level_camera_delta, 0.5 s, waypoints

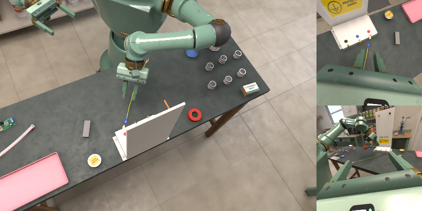R -288 803 682, 83 7 -55, -54 -10 -83, 110. L -14 881 420, -10 81 -57, -98 1 18, 28. Camera 1008, 10 91 40, 99 -11 0

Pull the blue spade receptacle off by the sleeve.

done
